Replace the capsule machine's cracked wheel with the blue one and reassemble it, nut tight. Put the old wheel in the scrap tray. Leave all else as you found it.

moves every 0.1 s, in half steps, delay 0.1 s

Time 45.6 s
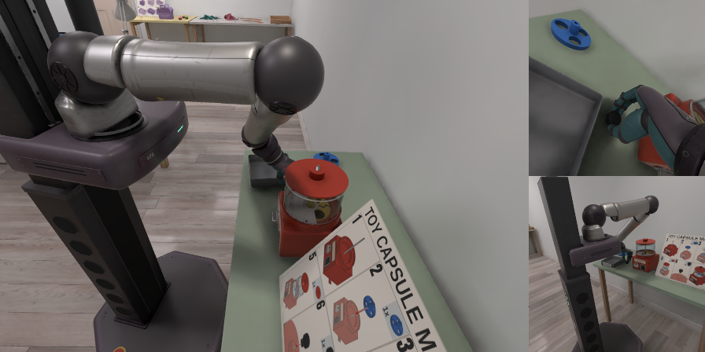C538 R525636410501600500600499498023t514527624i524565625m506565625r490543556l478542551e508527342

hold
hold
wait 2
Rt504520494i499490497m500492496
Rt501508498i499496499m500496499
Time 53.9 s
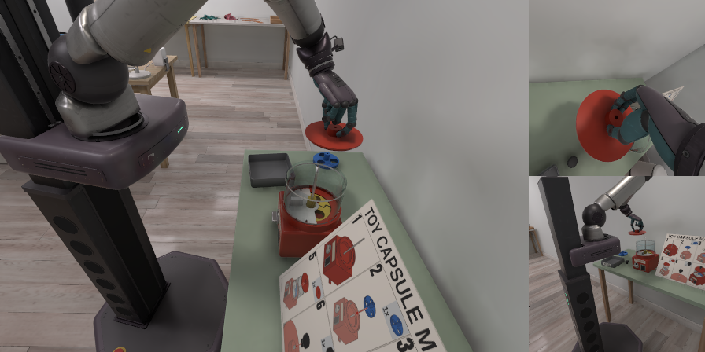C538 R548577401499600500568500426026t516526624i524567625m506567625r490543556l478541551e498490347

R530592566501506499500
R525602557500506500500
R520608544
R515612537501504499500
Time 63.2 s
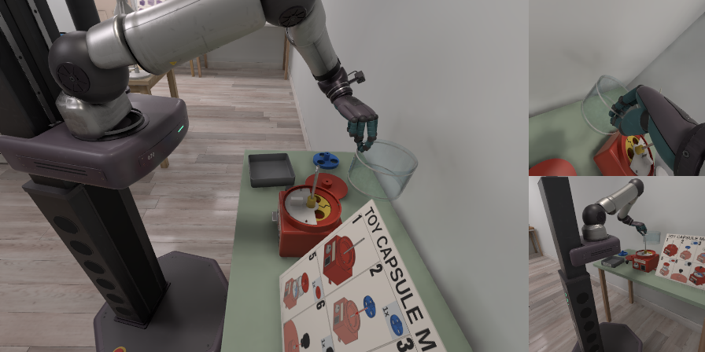C538 R568592397516595471546467418000t515543623i524553625m507554625r490543556l478542551e509509368

R509618502
R504606501
R500582500
R497558500
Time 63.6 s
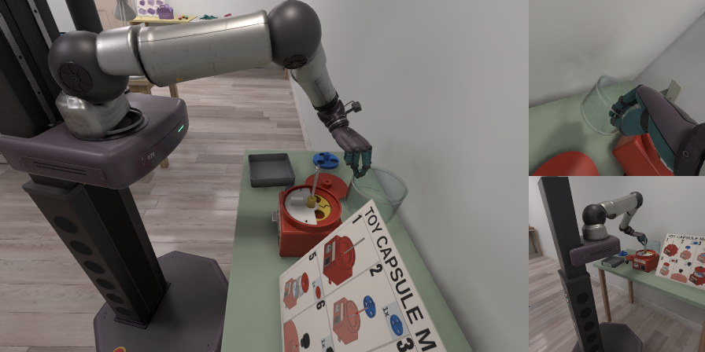C538 R570614398515595472546468417000t515543623i524553625m507554625r490543556l478542551e511523372

R496538499
R496530499
R499524499
R499522499
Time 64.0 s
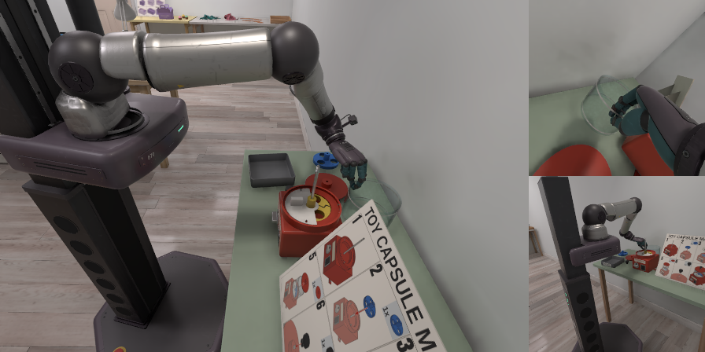C538 R570622398516595472546468417000t515543623i524553625m507554625r490543556l478542551e512528374

R499516499
R499512499t507535479i495480490m498479487
hold
hold
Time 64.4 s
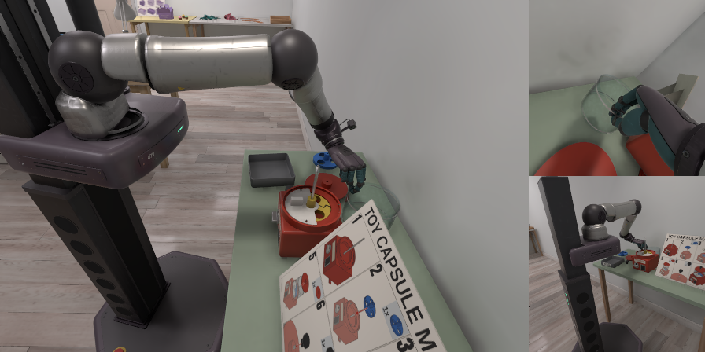C538 R570625398516595472546468417000t515544623i524554625m506555626r490543556l478542551e512530375

hold
hold
hold
Rt503518492i498489496m499488494
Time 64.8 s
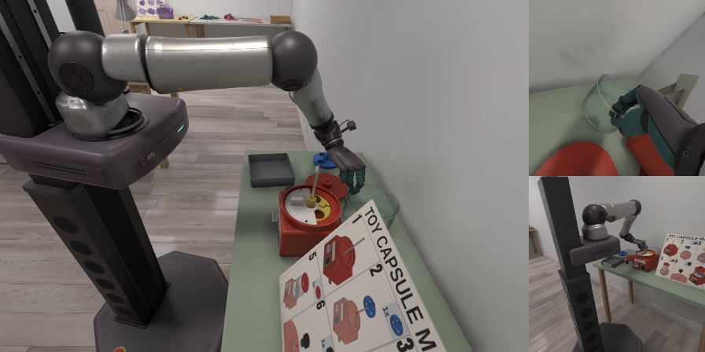C538 R570625398516595472546468417000t515543623i524555626m505555626r490543556l478542551e512530375

Rt499500500i500499500m500499500
Rt500498500i500502500m500502500
Rt500496500i500504500m500504500
Rt500491500i500510500m500509499r500499502l500499501
Rt500488501i500509499m500509499r500496503l500499503
Ri500505499m501505499r500499505l500499503
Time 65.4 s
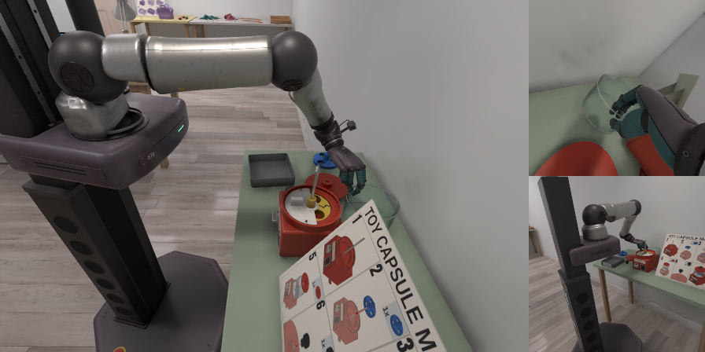C538 R570625398516595472546468417013t515535623i524563626m506563625r490542557l478541552e512530375

Rt500495501i500501500r500499504l501498506
R499488499r500502505l500499503
R497470497m500499500r500499505l500500503
R497442497r500499504l500500502
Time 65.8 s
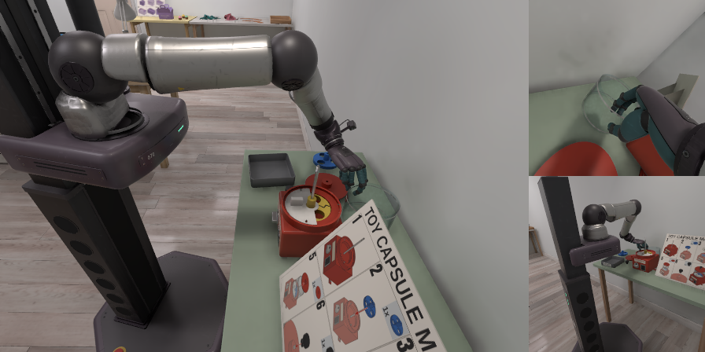C538 R570623398516595472546468417019t515530624i524564626m507565625r490541563l478540557e512528374

R497416497l501499503
R497394497t500498500i500502500m500502500r500500501l501499502
R497382497e488426474
R494376498t500498500e484424473
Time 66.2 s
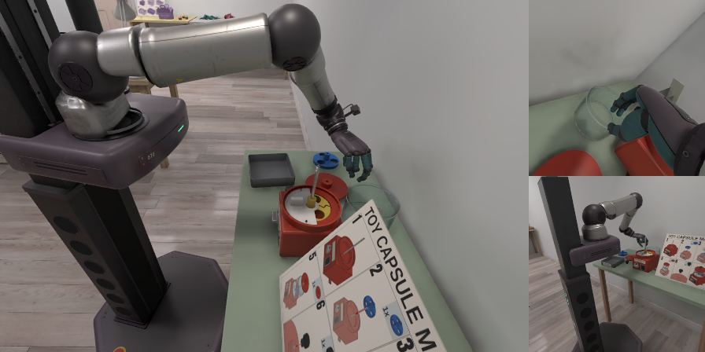C538 R570606398516595472546467417022t515529624i524565626m506565625r490540566l479539559e510516371

R491374495500502500500
R490372494503504500500
R487374491
R482374490503504500500
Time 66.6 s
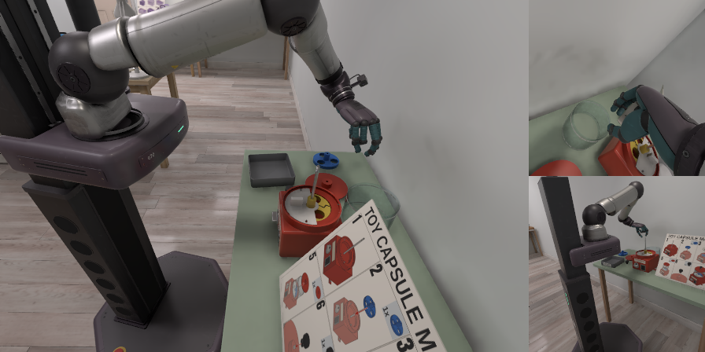C538 R569584397516595473544468416023t515528624i524566626m506566625r490540566l479539559e506502366

R478376486503506500500
R473376482506508500500
R468378479506510500500
R462382474508510499500e445416478
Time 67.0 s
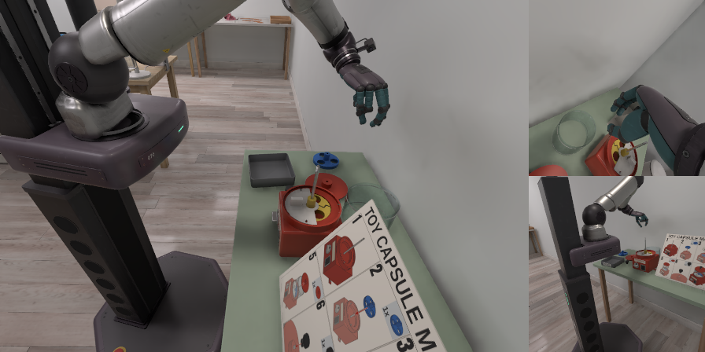C538 R565562394515596475541471413023t515528624i524566626m506566625r490540566l479539559e499488360

R453388469510514498500e435414477
R441398461513518498500e421408478
R425410452515522498500e415416470
R414430443518526497500e411424459
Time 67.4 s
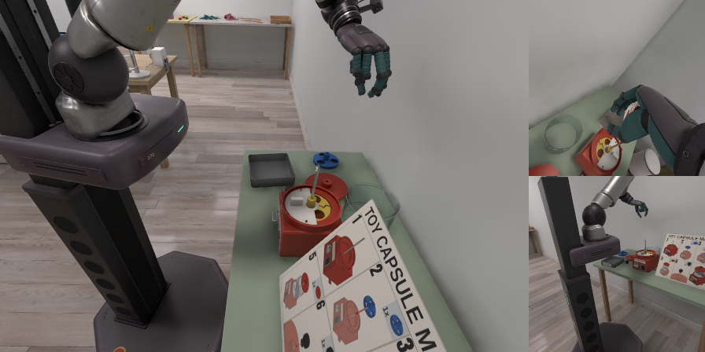C538 R555543388514597480531477408023t515528624i524566626m506566625r490540566l479539559e485471356

R404456436521528497500
R401490434521530497500
R404522436520528499500
R415554446517526499500
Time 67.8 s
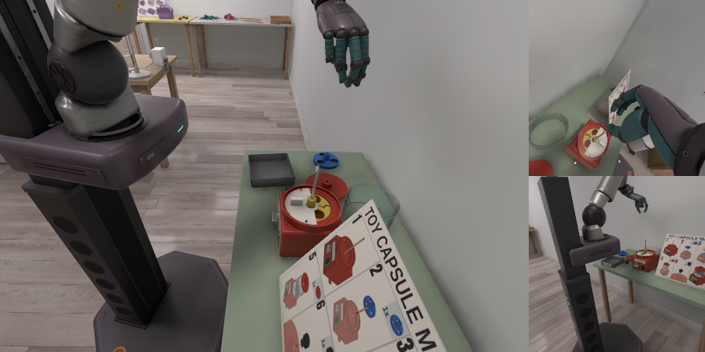C538 R538539377514599491514489402023t515528624i524566626m506566625r490540566l479539559e469461347

R429582453514522499500
R444602464513516501500
R456612472510512501500
R466616478508510499500
